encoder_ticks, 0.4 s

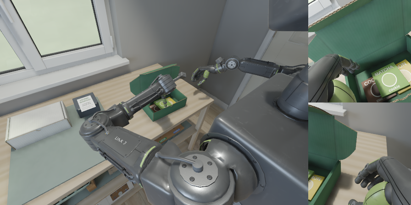R joints 2 77 -9 111 80 -39 35, 467 -337 917, 11 50 -86, 99 -10 6, 31, tips 15 24 124, 21 70 125, 4 70 125, -13 70 122, -27 72 109. L joints 70 19 -80 109 34 -83 88, 476 -51 915, 4 -22 -97, -100 4 -5, 95, tips 15 8 124, 21 -102 126, 4 -102 125, -12 -103 122, -27 -101 104. Torso joints 404. Base. Camera 30 326 1425, 58 -45 -68, -59 -80 2
2070,2922,1943,3308,2955,1607,2451,31,15,24,124,21,70,125,4,70,125,-13,70,122,-27,72,109,2843,2260,1134,3283,2436,1104,3048,95,15,8,124,21,-102,126,4,-102,125,-12,-103,122,-27,-101,104,404,0,0,2048

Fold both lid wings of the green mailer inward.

2243,2781,1894,3163,3036,1534,2401,32,15,24,124,21,70,125,4,70,125,-12,71,121,-28,71,109,2775,2489,1222,3385,2478,1295,3064,55,15,-15,125,21,-82,126,4,-80,125,-12,-81,122,-27,-80,109,406,0,0,2048
